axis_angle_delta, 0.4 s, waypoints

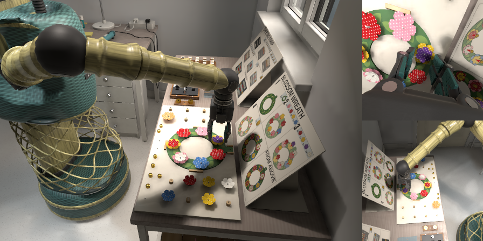R 836 -199 62, -1 0 -100, 100 9 -1, 46. Camera 856 -939 694, -17 77 -61, 98 22 0

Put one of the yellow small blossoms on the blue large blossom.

position: 0.2 -14.7 1.2; rotation: -0.01 0.00 -1.00 15.5
